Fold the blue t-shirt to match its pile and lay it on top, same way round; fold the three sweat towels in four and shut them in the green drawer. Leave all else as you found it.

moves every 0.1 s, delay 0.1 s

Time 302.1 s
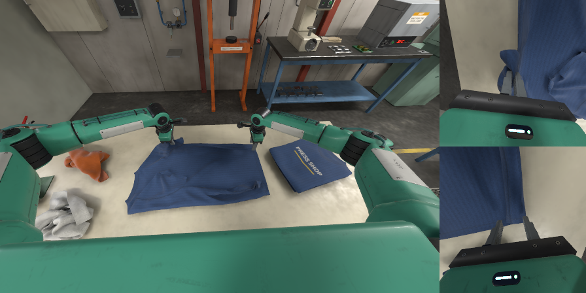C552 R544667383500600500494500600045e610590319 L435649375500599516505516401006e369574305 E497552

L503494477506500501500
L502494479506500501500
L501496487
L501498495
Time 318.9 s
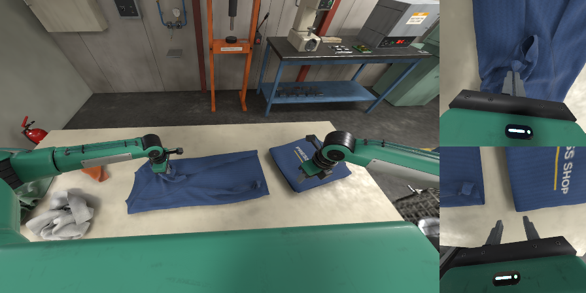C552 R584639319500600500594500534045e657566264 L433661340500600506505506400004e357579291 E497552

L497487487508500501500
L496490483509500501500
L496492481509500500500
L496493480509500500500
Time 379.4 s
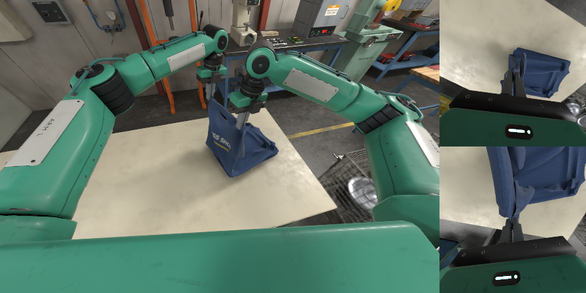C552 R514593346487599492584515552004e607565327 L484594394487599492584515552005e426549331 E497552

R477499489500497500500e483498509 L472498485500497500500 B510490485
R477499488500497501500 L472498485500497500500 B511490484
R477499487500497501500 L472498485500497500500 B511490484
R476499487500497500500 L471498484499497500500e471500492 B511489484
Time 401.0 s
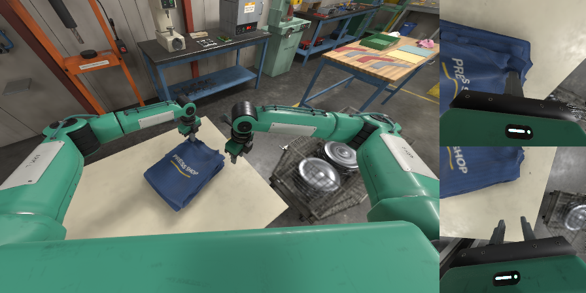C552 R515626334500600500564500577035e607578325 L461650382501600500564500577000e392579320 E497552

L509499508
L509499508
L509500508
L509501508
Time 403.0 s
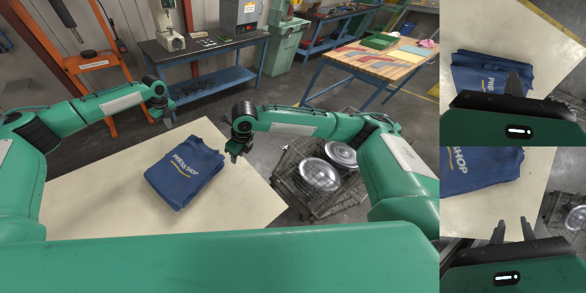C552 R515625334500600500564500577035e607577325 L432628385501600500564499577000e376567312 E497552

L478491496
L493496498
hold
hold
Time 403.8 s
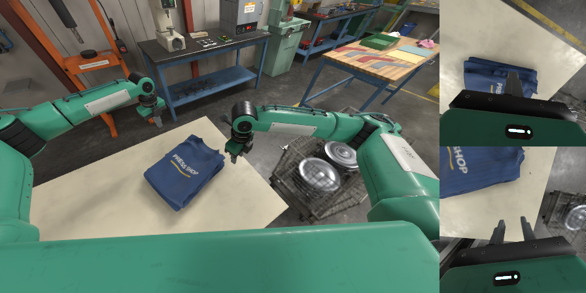C552 R514626334500600500564500577035e607577325 L423626383500600500564500577000e369566307 E497552

R463515486500500500540 L503515472500500500540
R463514486500500500540 L502514473500500500540
R465514487500500500535 L504514473500500500540
R465515487 L504513473500500500539
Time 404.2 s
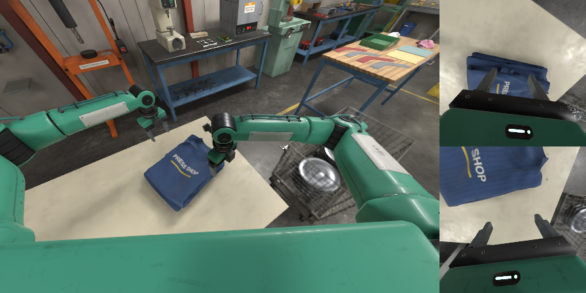C552 R498632328501600500564500577106e593583330 L425633372500600500564500577081e365568302 E497552

R465515486 L504514473
R465514487501500501500 L504514473
R465514486e465509503 L504514473e493504491
R465514487 L504514473
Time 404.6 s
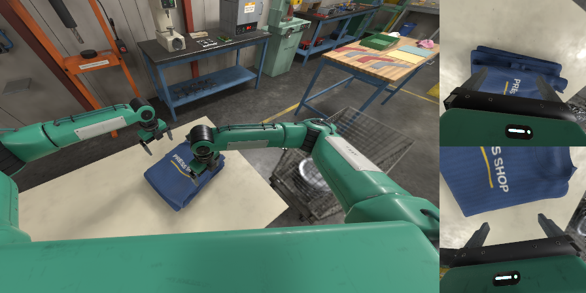C552 R482639323500600500564500577110e576589333 L426640360500600500564500577110e360571297 E497552

R465514487 L504513474
R467515487 L504513475
R477514491 L503513481
R488513495 L502512489
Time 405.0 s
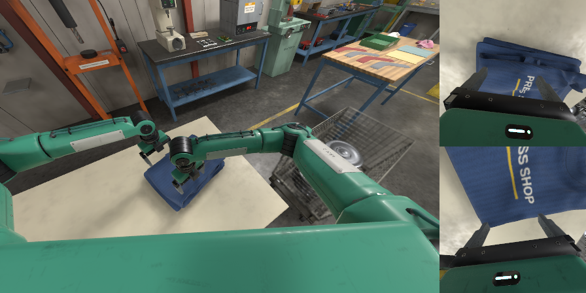C552 R467646317500600500564500577110e560593333 L428646350500600500564500577110e357573292 E497552

R496512498 L502512495
R500512499 L502511498
R501512499 L501511499
R501512499 L501511499
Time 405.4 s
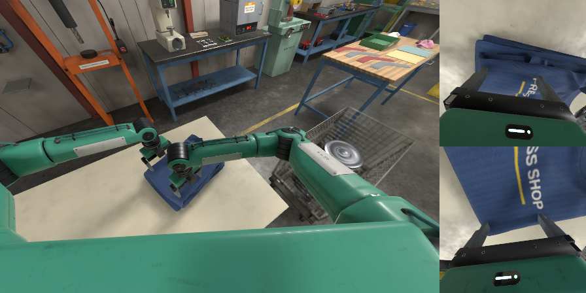C552 R465653317500600500564500577110e557597331 L428652348500600500564500577110e357576291 E497552

R501513499 L501511499
R501513499 L501510499
R501512499 L501511499e503502503
R501511499 L501511499
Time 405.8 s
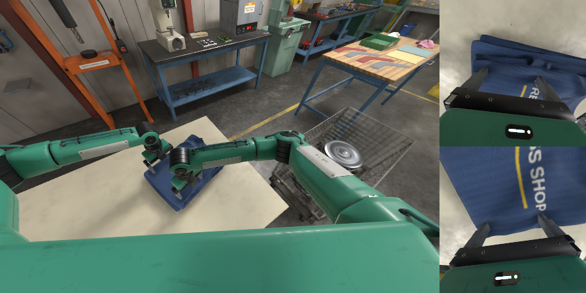C552 R465658317500600500564500577110e557599330 L428657348500600500564500577110e358578291 E497552

R501507499 L500506499
R501503499
hold
hold
R501494499 L501494499
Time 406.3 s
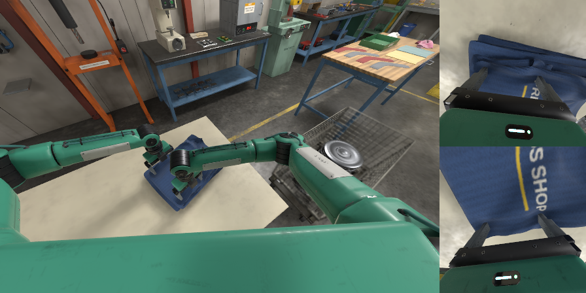C552 R465660317500600501564500577110e557601329 L428659348500600500564500577110e358578292 E497552

R501485499 L501487499
R501481499e500490505 L500483499
R501480499e499489505 L501481499
R501479499e499490504 L501480499
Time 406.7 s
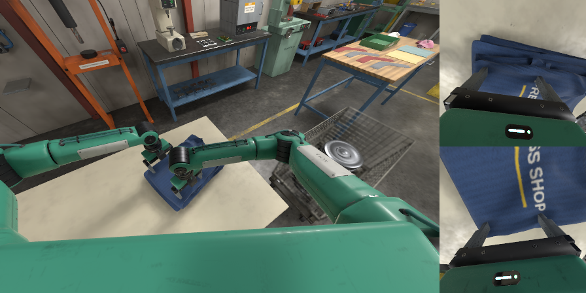C552 R465655317500600500564500577110e557598330 L428655348500600500564500577110e358577291 E497552

R501481499e499491504 L501482499
R501488499 L501489499
hold
hold
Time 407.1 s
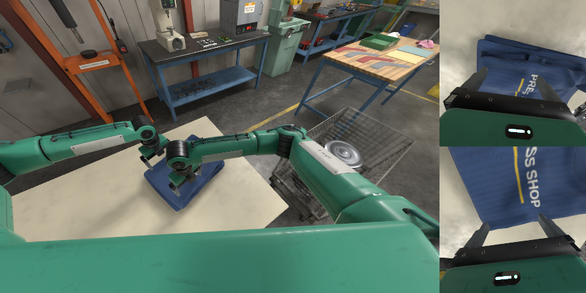C552 R465648317500600500564500577110e557594332 L428648348500600500564500577110e357574291 E497552

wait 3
L502499499
R502500500
hold
R501499499
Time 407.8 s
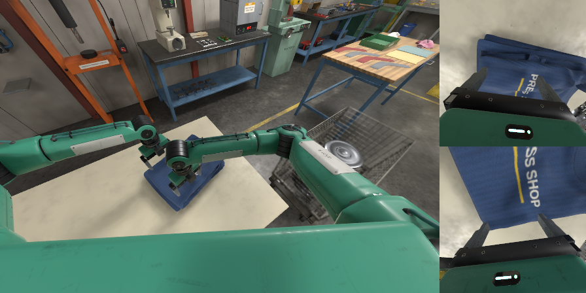C552 R465648317500600500564500577110e557594332 L428648348500600500564500577110e357574291 E497552

hold
R503499501 L503499501
R513499513 L513498513
R524498527 L524498527
R530497533 L530498533
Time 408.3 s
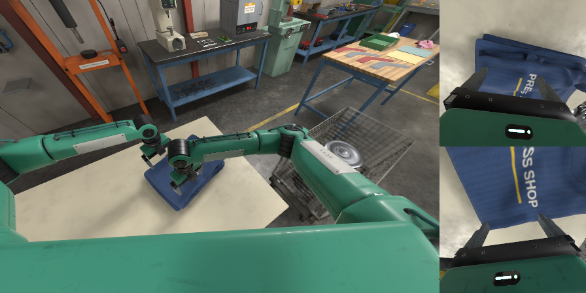C552 R468648319500600500564500577110e560594333 L431648351500600500564500577110e359575294 E497552

R530497533 L530498532
R529498532 L528497531e531501528
R527498530 L527497530e531500526
R522500524 L522500525e527501521
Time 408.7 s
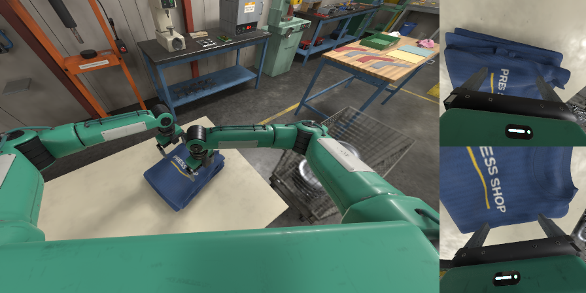C552 R480647334500600500564500577110e573591332 L442648365500600500564500577110e372576307 E497552

R517504518 L517504518e521505514
R509509509 L509507509e513506507
R503512502 L503511501
R500513499 L499512499
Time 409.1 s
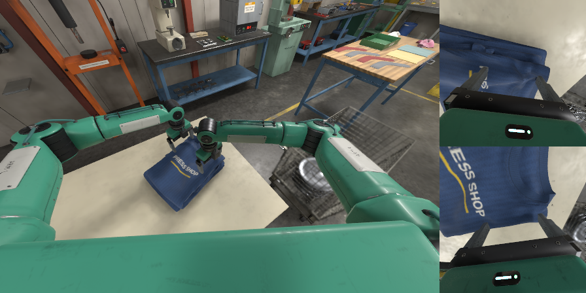C552 R487650342500600500564500577110e579590331 L450649373500600500564500577110e380578313 E497552

R500513498 L500512498
R501513499 L501512498
R501513499 L501512499
R500514499 L500511499
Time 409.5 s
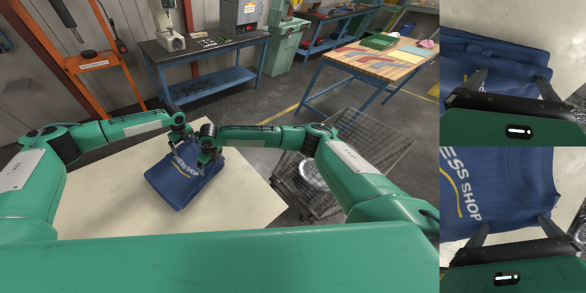C552 R487656343500600500564500577110e579593331 L450655374500600500564500577110e382581313 E497552

R500513499 L500511499
R501508499 L500507499
hold
R501502499 L500502499
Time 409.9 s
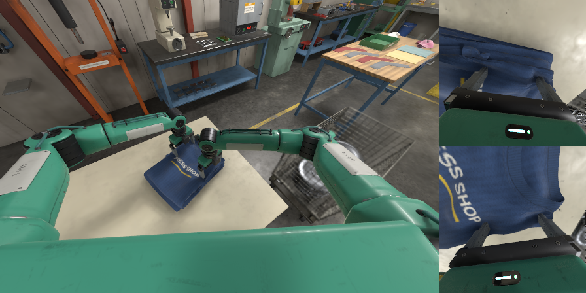C552 R487660343500600500564500577110e579595330 L450659374500600500564500577110e382583313 E497552

hold
hold
R501491499 L500492499
R501480499 L500482499
R500474499e501486506 L500476499
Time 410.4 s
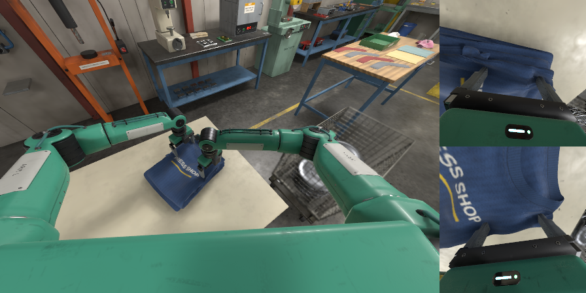C552 R487659343500600500564500577110e579595330 L450658374500600500564500577110e382582313 E497552

R501473498 L500474499e497487502
R504473496 L496474499e496487501
R508475493 L490476499e493489498
R514476489 L479477500e486488493
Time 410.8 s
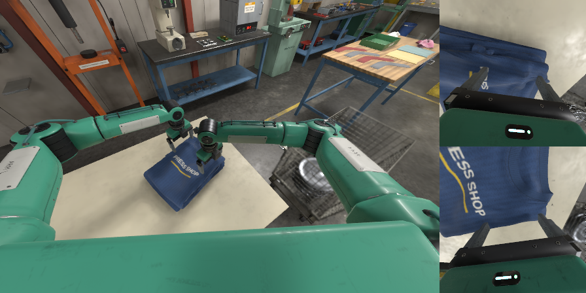C552 R488646342500600500564500577110e581587332 L448646374500600500564500577110e378576312 E497552

R519478484 L470478500e482489489
R522478482 L465478500e480490486
R523478482 L465479499e481489486
R523480482 L466479500e483489487
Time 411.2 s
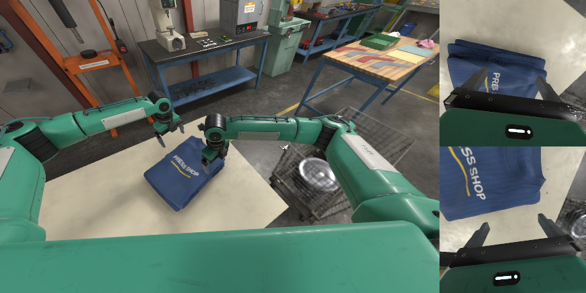C552 R495638336500600501564500577110e588584331 L437638374500600500564500577110e371572308 E497552

R523480482 L465478501e484490487
R523479482 L465478500e485489487
R521480484 L468480499
R513488489 L480487499
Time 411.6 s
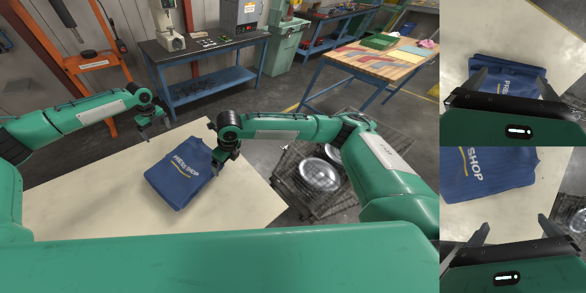C552 R506628328500600501564500577110e600579328 L419628374500600500564500577110e361565299 E497552

R504496496
hold
R501500500
R504499498500501500460 L499499497500501500460
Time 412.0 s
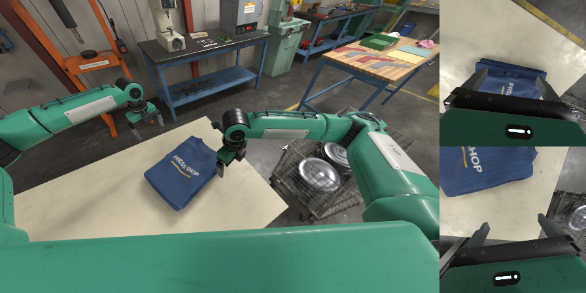C552 R508626327500600500564500577110e601579328 L416626374500600500564500577110e361565299 E497552

R520498494500502500460 L490497483500506500460
R538498492500503500460 L480496469500512500460
R546498490500503500465 L477496462501515500466
R546497490500504500500 L476496461501516500500
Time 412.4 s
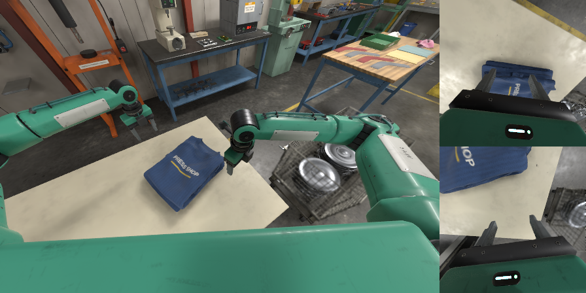C552 R517625325500600500566500575066e610578324 L411625367500600500571500570066e356565292 E497552

R546497491500504500500 L475497463500516500500
R545498492500503500500 L475498464499515500500
R546498492500504500500 L476498463499515501500
R546498491500504500500 L476497463500516501500e484492463
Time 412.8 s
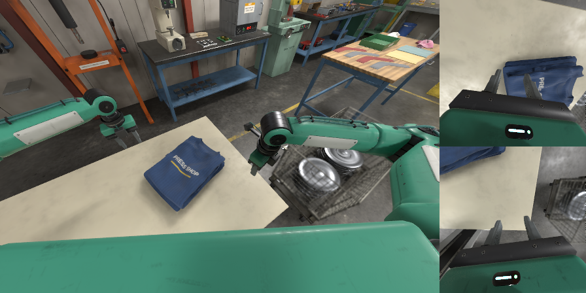C552 R537625322499600500570500571050e629575310 L400625351501600501586499551050e345563275 E497552

R546498491500504499500 L475496462500516500500
R546497491500504499500 L475496462500515500500
R545497491500503500500 L475497463499515500500
R545498492500503500500 L475497464499515500500
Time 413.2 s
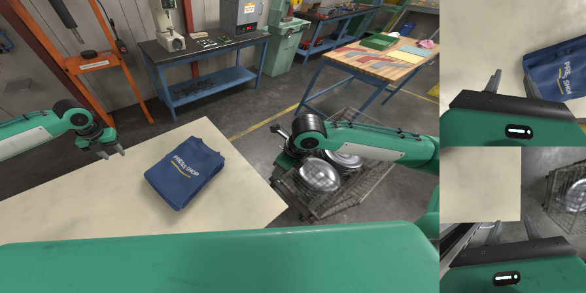C552 R557624318500600500574500567050e646570290 L389624335500600501596500529050e338560256 E497552

R545498492500504500500 L475497463500515500500
R546498491500504499500 L475497462500515501500
R546497491500504499500 L475497462500515501500
R545497491500504500500 L475497464500516500500
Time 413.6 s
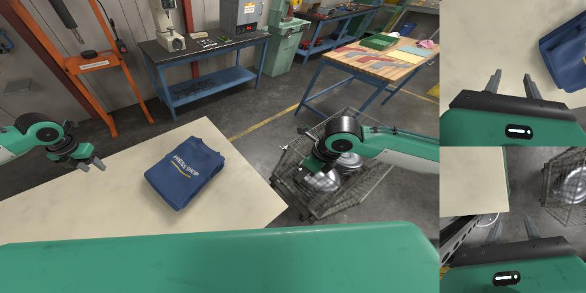C552 R577623315500600500578500563050e657562267 L378623319500600501600500506050e335557236 E497552

R545498491500504500500 L475497464499516500500
R545498492500503500500 L475497463499515500500e505494455
R546497492500503500500 L475497462500515500500e509496455
R545497491500504499500e500489459 L475497463500516500500
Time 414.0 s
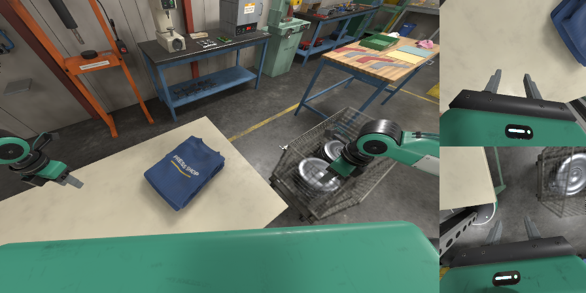C552 R597622312499600500581500558050e660554244 L367622303500600500598500482050e337553216 E497552

R545498491500504499500e497490464 L474497463500516501500
R542498492500504500500e496490469 L477498465500514501500
R526499494 L486498479499509500500
R509499498 L496499493499503500500
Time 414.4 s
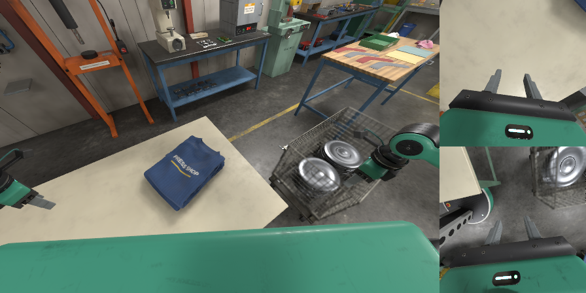C552 R616621309499600500585500553050e659548228 L356621287500600501591500460050e343550196 E497552

hold
hold
hold
hold
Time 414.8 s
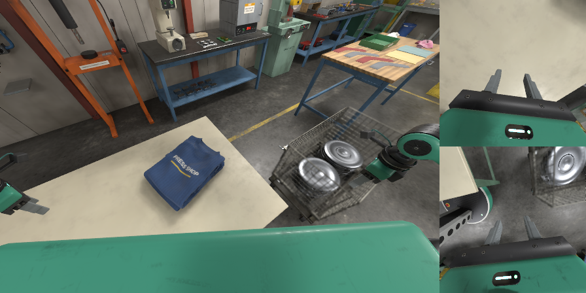C552 R619621308499600500585500553050e659548226 L355621286500600500590500457050e343550195 E497552

R499499498 L499499498
hold
hold
hold
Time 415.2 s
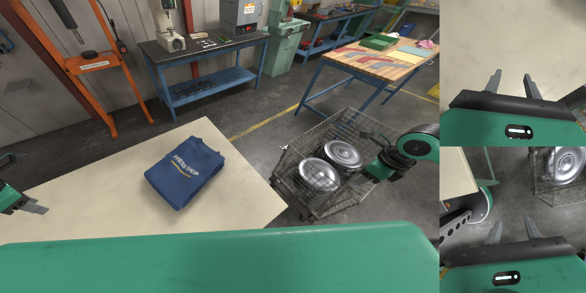C552 R618621308500600500585500553050e659548227 L355621286500600500590500457050e343550195 E497552

L500499499 B500501500
B498504502
B495509504
B493515506
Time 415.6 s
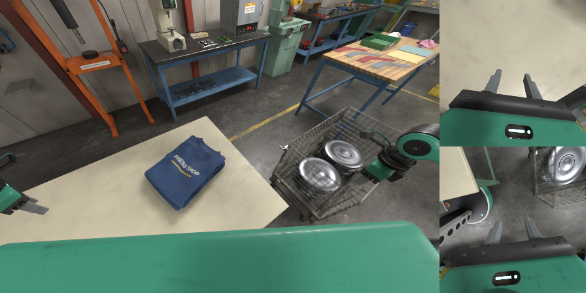C552 R618621308499600500585501553050e659548226 L354621285500600500590500457050e343550195 E497552

B491520507
R497498498 B488524509
B486528512
B484533514
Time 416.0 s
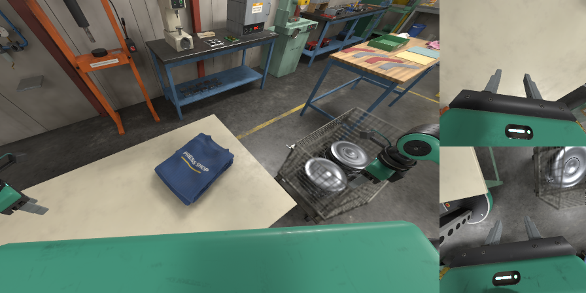C552 R618621308499600500585500553050e660548226 L354621285500600500590500457050e345550196 E497552

B481537515
B479541516
B478545518
B476549519
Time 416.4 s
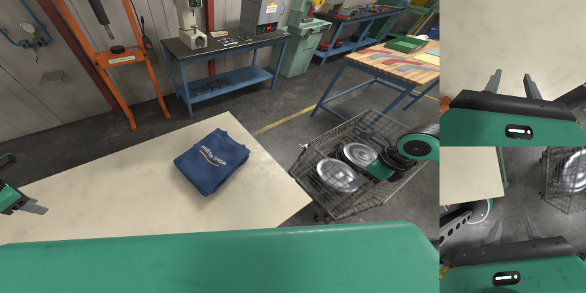C552 R618621308499600500585501553050e661548226 L354621285500600500590500457050e345550197 E497552

B474551520
B473554522
B472556523
B470559524
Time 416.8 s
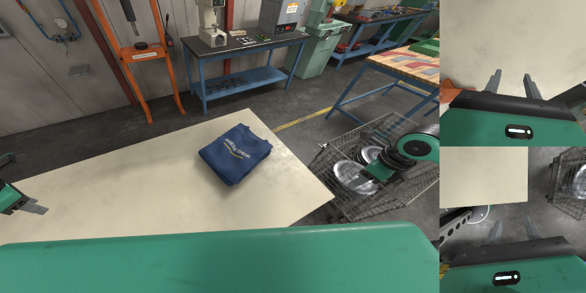C552 R618621308499600500585500553050e662548226 L354621285500600500590500457050e346550198 E497552

B469561525
B468562525
B468563526
B468564526
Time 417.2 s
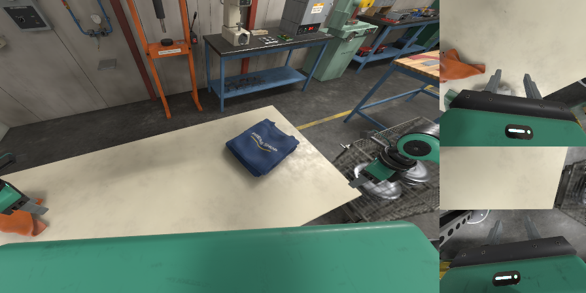C552 R618621308500600500585500553050e663548227 L355621285500600500590500457050e347550198 E497552

B467565526
B467564526
B467564526
B468564526
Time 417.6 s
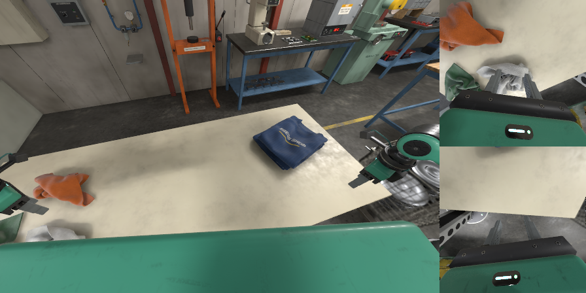C552 R618621308500600500585500553050e663548226 L354621285500600500590500457050e347550198 E497552

B468563525
B468562525
B470560524
B472557523
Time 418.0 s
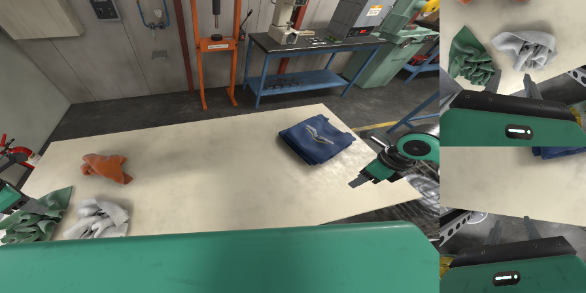C552 R618621308500600500585500553050e663548227 L355621286500600500590500457050e347550198 E497552

B472555522
B473552521
B476549520
B477546519
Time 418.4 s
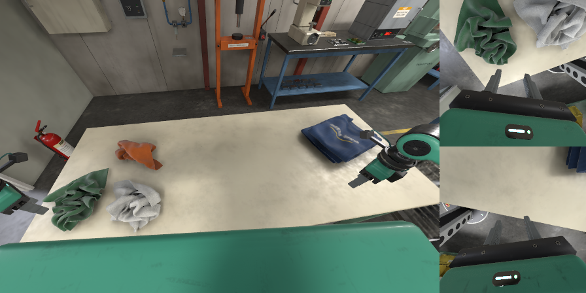C552 R618621308500600500585500553050e660548227 L355621286500600500590500457050e344550195 E497552

B479542517
B481538515
B483535514
B485530512
